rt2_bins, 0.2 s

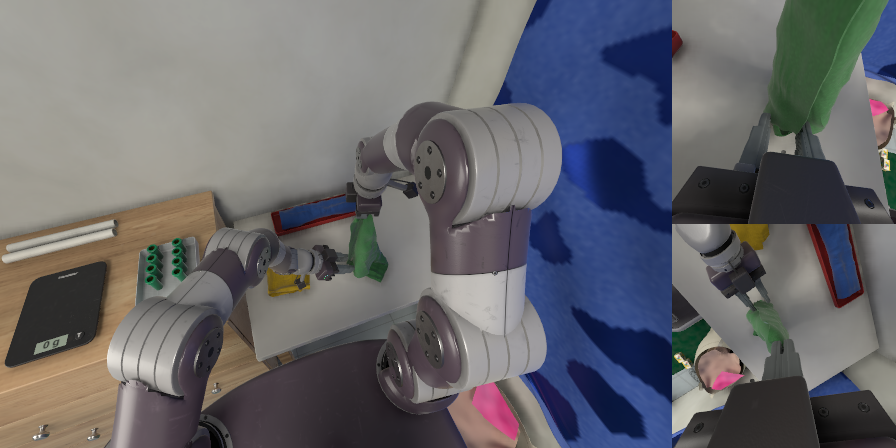R 415 -241 295, 23 -4 -97, 92 -31 23, 2. L 416 -211 59, 2 -81 -59, -100 -3 -1, 32. Base. Head -20 52. Camera 13 -27 828, 58 -21 -79, -34 -94 0

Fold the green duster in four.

0 128 128 128 128 128 128 254 128 128 128 128 128 128 168 128 128 128 128 128
